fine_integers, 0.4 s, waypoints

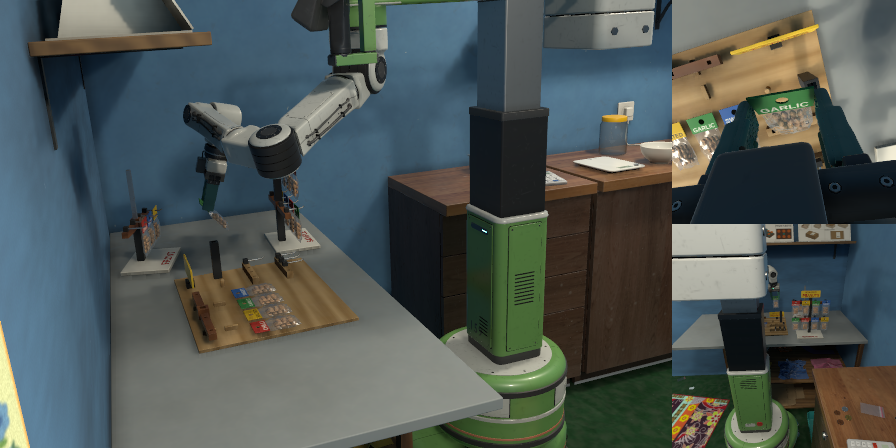R 720 -131 1035, 28 -8 -96, -8 -99 6, 51. Base. Camera 899 1550 1459, -29 -91 -29, -95 31 -6
71978,-13102,103491,30354,-1089,4377,5138,0,0,0

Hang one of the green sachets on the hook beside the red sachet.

79438,-21729,101151,28846,-2066,9698,4973,-1,-1,1
